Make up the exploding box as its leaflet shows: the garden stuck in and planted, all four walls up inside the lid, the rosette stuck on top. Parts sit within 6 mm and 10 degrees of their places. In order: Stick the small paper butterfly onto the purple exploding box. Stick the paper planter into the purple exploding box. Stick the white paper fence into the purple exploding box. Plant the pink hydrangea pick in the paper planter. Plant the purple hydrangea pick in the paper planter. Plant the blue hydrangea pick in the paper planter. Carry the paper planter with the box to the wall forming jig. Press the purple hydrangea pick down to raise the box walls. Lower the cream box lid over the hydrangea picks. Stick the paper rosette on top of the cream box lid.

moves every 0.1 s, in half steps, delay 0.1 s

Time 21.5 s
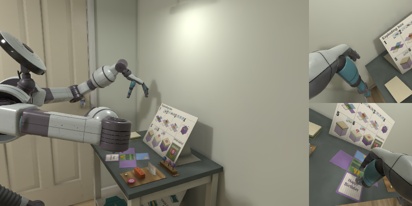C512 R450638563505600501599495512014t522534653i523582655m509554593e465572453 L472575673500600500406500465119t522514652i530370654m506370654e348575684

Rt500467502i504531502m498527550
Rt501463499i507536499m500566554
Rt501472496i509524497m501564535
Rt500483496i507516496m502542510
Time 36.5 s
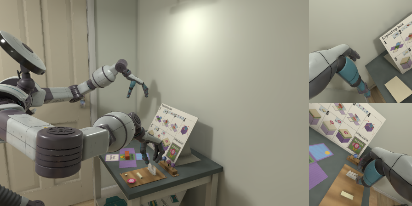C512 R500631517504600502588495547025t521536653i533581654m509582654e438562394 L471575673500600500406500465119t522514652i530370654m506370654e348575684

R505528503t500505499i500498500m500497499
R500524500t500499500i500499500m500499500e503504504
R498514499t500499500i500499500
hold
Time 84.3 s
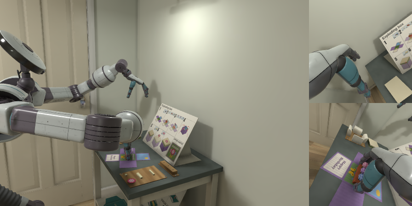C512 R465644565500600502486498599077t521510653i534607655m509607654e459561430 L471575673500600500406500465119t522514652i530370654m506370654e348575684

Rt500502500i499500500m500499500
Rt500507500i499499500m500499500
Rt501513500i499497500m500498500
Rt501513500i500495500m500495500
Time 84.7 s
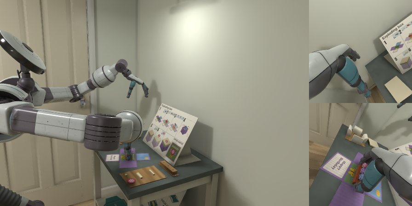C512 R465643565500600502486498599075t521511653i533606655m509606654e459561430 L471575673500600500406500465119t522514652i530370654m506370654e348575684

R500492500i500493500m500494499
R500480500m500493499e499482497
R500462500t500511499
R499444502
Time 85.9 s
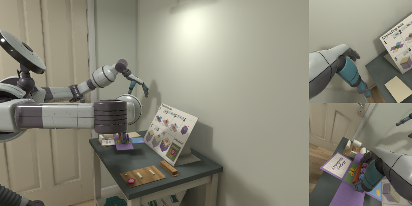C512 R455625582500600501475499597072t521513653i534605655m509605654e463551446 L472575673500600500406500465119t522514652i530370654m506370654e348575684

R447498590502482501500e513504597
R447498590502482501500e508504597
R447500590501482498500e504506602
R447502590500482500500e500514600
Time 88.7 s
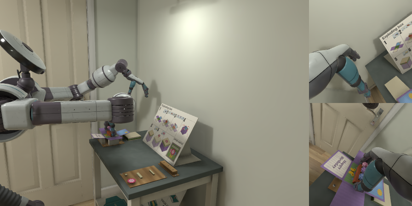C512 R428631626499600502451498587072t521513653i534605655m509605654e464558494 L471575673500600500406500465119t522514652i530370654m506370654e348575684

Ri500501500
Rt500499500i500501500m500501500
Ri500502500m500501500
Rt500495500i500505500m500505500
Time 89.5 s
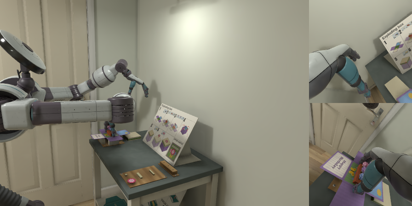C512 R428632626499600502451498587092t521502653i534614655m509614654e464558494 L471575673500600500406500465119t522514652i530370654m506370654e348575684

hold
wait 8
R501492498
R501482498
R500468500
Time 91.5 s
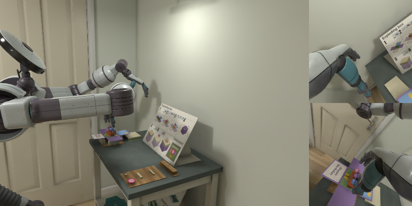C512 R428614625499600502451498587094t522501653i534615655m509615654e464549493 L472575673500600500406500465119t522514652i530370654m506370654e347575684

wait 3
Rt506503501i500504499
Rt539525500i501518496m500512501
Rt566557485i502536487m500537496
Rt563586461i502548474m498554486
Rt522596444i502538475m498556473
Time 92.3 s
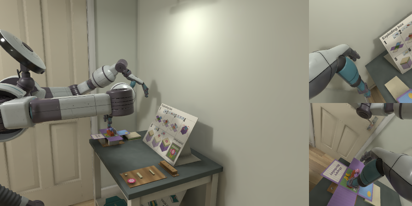C512 R428614625499600502451498587088t561524653i535634650m509631655e464549493 L472575673500600500406500465119t522514652i530370654m506370654e347575684

Rt488573453m498532481
Ri501511490m499514488
Rt488510495i499501500m499502499
Rt495492507i492474521m499473517
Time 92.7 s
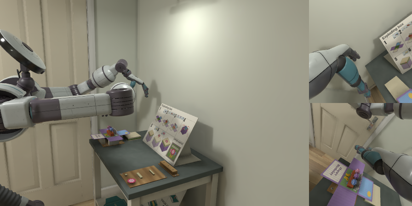C512 R428614625499600502451498587036t582622595i537673625m507684631e464549493 L471575673500600500406500465119t522514652i530370654m506370654e347575684

Rt491474515i487433535m499415521
Rt478459513i491403526m501380480
Rt463448501i497416508m503405446
Rt465456494m502457445
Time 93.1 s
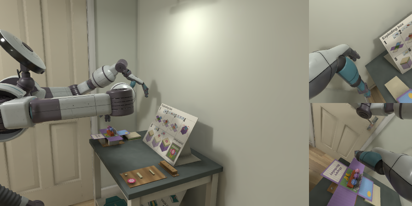C512 R428614625499600502451498587000t567601609i525611658m506597649e464549493 L471575673500600500406500465119t522514652i530370654m506370654e347575684

Rt477474492i501481496
Rt488487496i500495499m501499491
Rt496498497
R502502501t498499498
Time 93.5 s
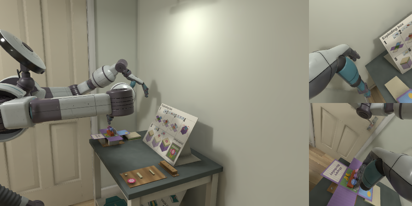C512 R428614625499600502451498587000t534557604i525565655m508555595e464549493 L472575673500600500406500465119t522514652i530370654m506370654e347575684

R504508502t498500498i501496499
R504512502t498500498
R504514502t499500498
R504512502t499501498
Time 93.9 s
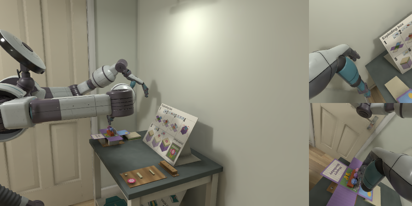C512 R429616626499600502451498587000t530554602i526561654m509555593e464550493 L471575673500600500406500465119t522514652i530370654m506370654e347575684

R504512502t500501498
R502512501i500499500
R502514501
R500518500e499500506
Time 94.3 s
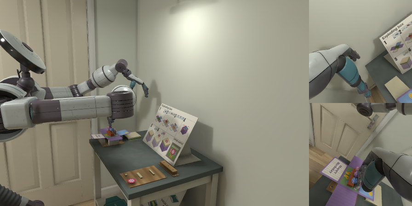C512 R430618626499600502451498587000t530554600i526560654m509555593e464552494 L471575673500600500406500465119t522514652i530370654m506370654e347575684

R499522502e499502506
R499524502
R499526502i499500500
R500528500
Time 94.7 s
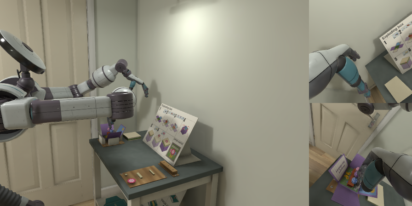C512 R429622626499600502451498587000t530554600i526559654m509555593e464553494 L471575673500600500406500465119t522514652i530370654m506370654e348575684

R500528500
R501524503
R501520503
R500518500i500499500
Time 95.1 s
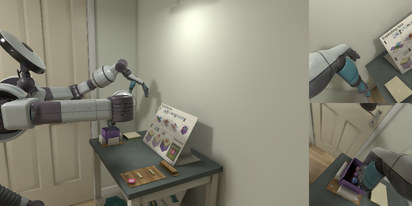C512 R429628627499600502451498587000t530555600i526560654m509555593e464557495 L472575673500600500406500465119t522514652i530370654m506370654e348575684

R500516500
R500510500
hold
hold
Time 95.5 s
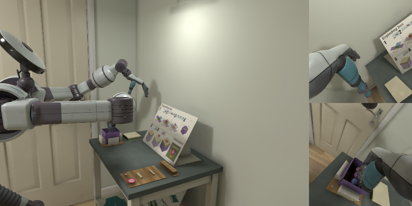C512 R429630627499600502451498587000t530555600i526559653m509555593e464559495 L471575673500600500406500465119t522514652i530370654m506370654e348575684

Ri500499500
hold
Ri500501500
hold
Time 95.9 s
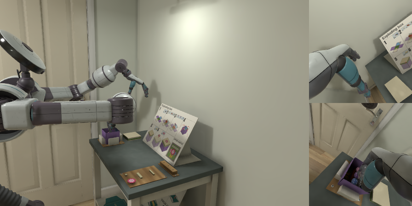C512 R429631627499600502451498587000t530555600i526559653m509555593e464559495 L471575673500600500406500465119t522514652i530370654m506370654e348575684

hold
R501490498i500502501e500484500
R503472499
R505450503
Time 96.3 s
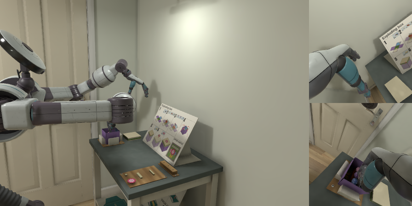C512 R429630626499600502451498587000t530554600i526559654m509555593e464558495 L471575673500600500406500465119t522514652i530370654m506370654e348575684

R514440509i500499500
R537454520e497482512
R559478533
R575494543
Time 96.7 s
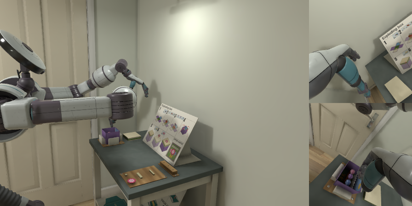C512 R432620628500600502451498587000t530555600i526560654m509555593e464553496 L471575673500600500406500465119t522514652i530370654m506370654e348575684

R580504546498502499500e491520547
R578504545498502499500e488512548
R569506540e487516545
R556516532e489520537
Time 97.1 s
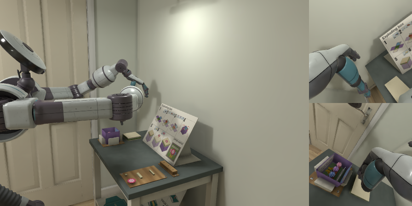C512 R450619638499600501451499587000t530555600i526560654m509555593e462557505 L472575673500600500406500465119t522514652i530370654m506370654e348575684

R544528524e491522529
R532540517e492526525
R523548513e493528514
R515542510
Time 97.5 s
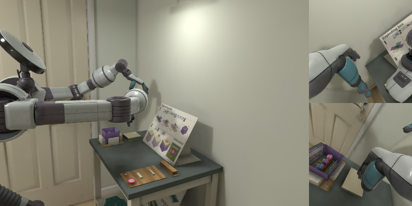C512 R460625644499600501451499587000t530555600i526560654m509555593e459563512 L471575673500600500406500465119t522514652i530370654m506370654e348575684

R513532506
R505516503
hold
R500500500
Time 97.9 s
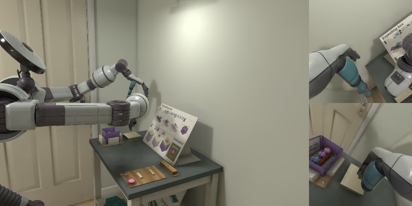C512 R463632645499600501451499587000t530555600i526560654m509555593e458567515 L472575673500600500406500465119t522514652i530370654m506370654e348575684

hold
hold
Rt500501505i499510503m499500505
Rt497490535i499532506m498504525
Rt494461553i500552503m498530551
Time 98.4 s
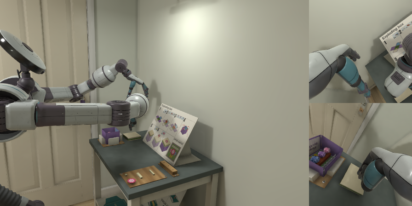C512 R463632645500600501451499587000t530555601i526562654m509554594e458567515 L472575673500600500406500465119t522514652i530370654m506370654e348575684

Rt493439544i505551499m500558553
Rt495442518i507539495m502569533
Rt498468500i507521495
Rt499486497m501522500
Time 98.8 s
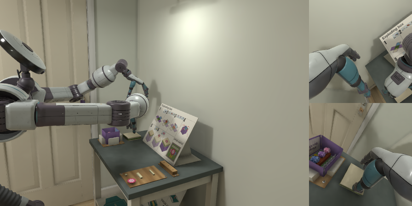C512 R463632645500600501451499587093t523500655i529621656m508607654e458567515 L471575673500600500406500465119t522514652i530370654m506370654e348575684

Rm500507500
Ri501504499m500503500
hold
hold
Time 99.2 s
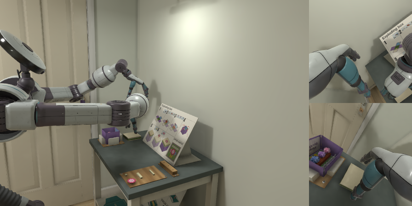C512 R463632645500600501451499587119t522487652i533626655m509630655e458567515 L471575673500600500406500465119t522514652i530370654m506370654e348575684

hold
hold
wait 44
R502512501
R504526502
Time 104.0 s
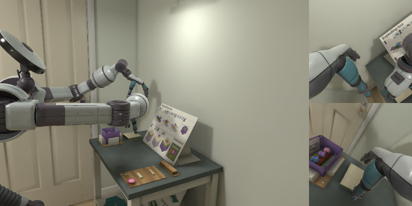C512 R463632645500600501451499587119t522486652i533630654m509631654e458567515 L471575673500600500406500465119t522514652i530370654m506370654e348575684

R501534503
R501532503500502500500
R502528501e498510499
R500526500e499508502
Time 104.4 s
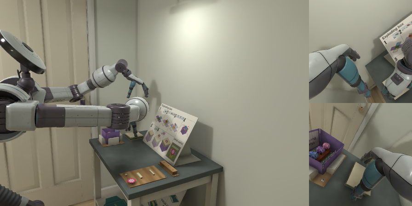C512 R464639646500600501452499588119t522486652i533630654m509631654e458571515 L472575673500600500406500465119t522514652i530370654m506370654e348575684

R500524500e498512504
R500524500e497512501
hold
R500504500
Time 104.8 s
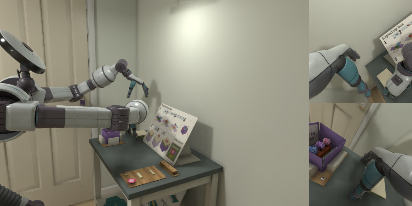C512 R463644646500600501452499588119t522486652i533630654m509631654e457574516 L472575673500600500406500465119t522514652i530370654m506370654e348575684

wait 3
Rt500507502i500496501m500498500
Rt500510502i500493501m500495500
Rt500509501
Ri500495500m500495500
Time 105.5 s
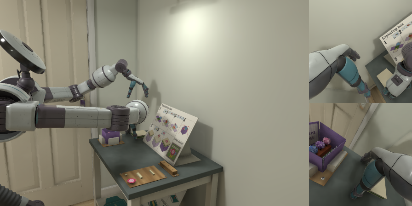C512 R463644646500600501452499588118t522490653i533627654m509629654e457574516 L472575673500600500406500465119t522514652i530370654m506370654e348575684

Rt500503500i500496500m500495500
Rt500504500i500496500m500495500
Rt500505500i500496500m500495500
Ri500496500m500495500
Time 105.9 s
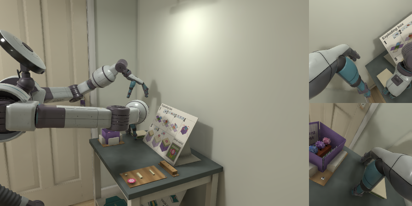C512 R463644646500600501452499588102t522498653i533619655m509622654e457574516 L471575673500600500406500465119t522514652i530370654m506370654e348575684

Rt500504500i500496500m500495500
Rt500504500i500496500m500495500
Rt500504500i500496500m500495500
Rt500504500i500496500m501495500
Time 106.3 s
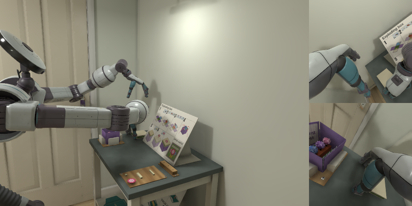C512 R463644646500600501452499588092t522503653i533615655m509617654e457574516 L471575673500600500406500465119t522514652i530370654m506370654e348575684

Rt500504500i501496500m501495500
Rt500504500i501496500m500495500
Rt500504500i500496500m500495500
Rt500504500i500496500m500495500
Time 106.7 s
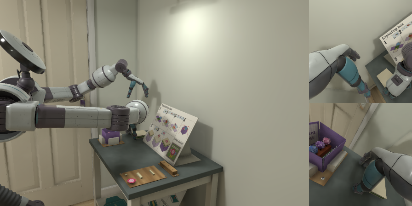C512 R463644646500600501452499588082t522508653i534609655m509610654e457574516 L471575673500600500406500465119t522514652i530370654m506370654e348575684

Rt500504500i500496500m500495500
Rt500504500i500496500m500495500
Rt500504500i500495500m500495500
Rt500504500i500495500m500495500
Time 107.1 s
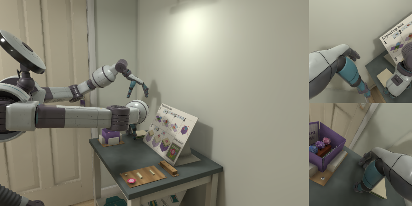C512 R463644646500600501452499588070t522513653i534604655m509603654e457574516 L471575673500600500406500465119t522514652i530370654m506370654e348575684

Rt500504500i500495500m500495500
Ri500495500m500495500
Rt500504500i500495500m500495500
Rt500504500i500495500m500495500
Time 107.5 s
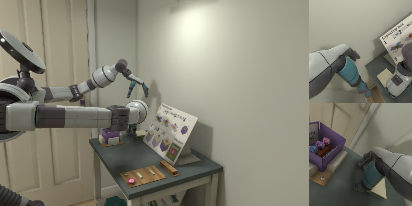C512 R463644646500600501452499588060t522517653i534598655m509597654e457574516 L471575673500600500406500465119t522514652i530370654m506370654e348575684

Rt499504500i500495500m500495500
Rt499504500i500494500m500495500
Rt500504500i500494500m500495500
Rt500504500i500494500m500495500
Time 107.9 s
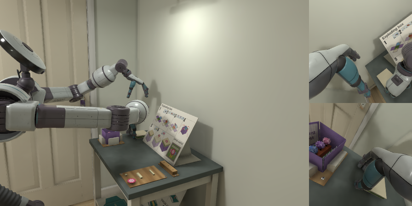C512 R463644646500600501452499588049t521522653i534591655m509591654e457574516 L471575673500600500406500465119t522514652i530370654m506370654e348575684

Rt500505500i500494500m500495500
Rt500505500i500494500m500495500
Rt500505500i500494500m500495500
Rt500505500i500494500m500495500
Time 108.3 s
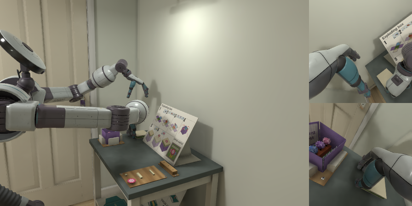C512 R463644646500600501452499588036t521527653i534584655m509585654e457574516 L471575673500600500406500465119t522514652i530370654m506370654e348575684

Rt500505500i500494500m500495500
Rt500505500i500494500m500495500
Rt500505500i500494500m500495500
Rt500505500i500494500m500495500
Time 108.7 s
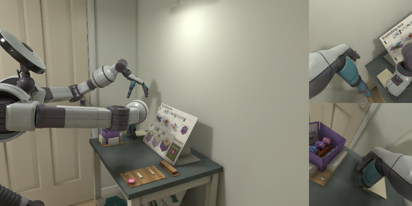C512 R463644646500600501452499588024t522533654i534576655m509578654e457574516 L471575673500600500406500465119t522514652i530370654m506370654e348575684

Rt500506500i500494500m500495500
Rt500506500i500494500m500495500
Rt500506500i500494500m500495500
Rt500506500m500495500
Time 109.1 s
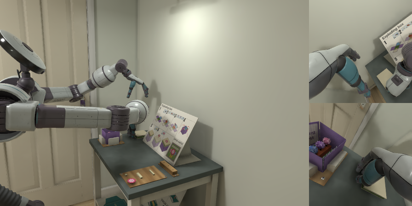C512 R463644646500600501452499588011t522539654i534569655m509572655e457574516 L471575673500600500406500465119t522514652i530370654m506370654e348575684

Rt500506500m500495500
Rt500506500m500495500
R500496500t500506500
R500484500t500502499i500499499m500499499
